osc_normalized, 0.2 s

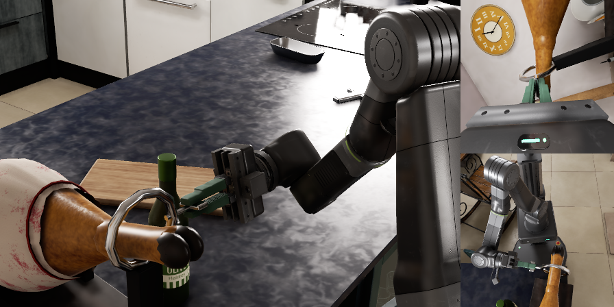R 469 -37 306, 30 95 0, -26 8 -96, 8. Camera 31 726 834, 40 -80 -45, -89 -45 2

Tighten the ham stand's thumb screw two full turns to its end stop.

[-0.006, 0.001, 0.001, 0.205, 0.635, 0.013, 1.00]
